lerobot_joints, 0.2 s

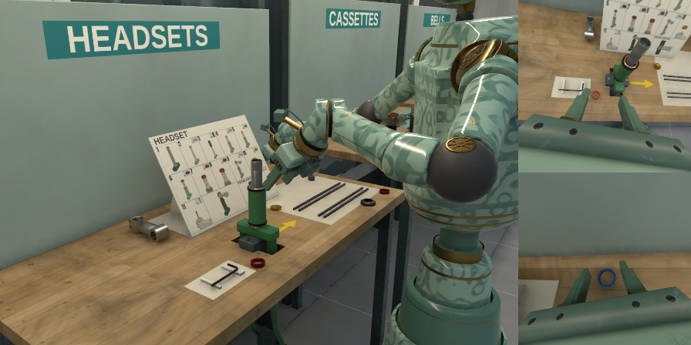R joints 38 38 -30 57 39 -42 -142, 635 -487 844, 69 -19 -70, -28 -96 -1, 52. L joints 44 64 -48 128 76 -69 -141, 462 213 1024, 52 -39 -76, -61 -79 -1, 52. Torso joints 381. Base. Camera 355 1162 1349, 15 -94 -30, -99 -15 -1
{"right_j1.pos": 38.2, "right_j2.pos": 38.3, "right_j3.pos": -30.4, "right_j4.pos": 56.8, "right_j5.pos": 39.4, "right_j6.pos": -41.8, "right_j7.pos": -141.8, "right_grip.pos": 47, "left_j1.pos": 44.3, "left_j2.pos": 64.2, "left_j3.pos": -48.0, "left_j4.pos": 128.0, "left_j5.pos": 76.4, "left_j6.pos": -69.4, "left_j7.pos": -141.1, "left_grip.pos": 47, "t1.pos": 381.0, "forward.pos": 0.0, "left.pos": 0.0, "turn_left.pos": 0.0}

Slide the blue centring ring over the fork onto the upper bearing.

{"right_j1.pos": 38.1, "right_j2.pos": 38.1, "right_j3.pos": -30.4, "right_j4.pos": 56.9, "right_j5.pos": 39.0, "right_j6.pos": -41.9, "right_j7.pos": -141.4, "right_grip.pos": 47, "left_j1.pos": 44.3, "left_j2.pos": 64.2, "left_j3.pos": -48.0, "left_j4.pos": 128.0, "left_j5.pos": 76.4, "left_j6.pos": -69.4, "left_j7.pos": -141.1, "left_grip.pos": 47, "t1.pos": 381.0, "forward.pos": 0.1, "left.pos": 0.0, "turn_left.pos": 0.0}
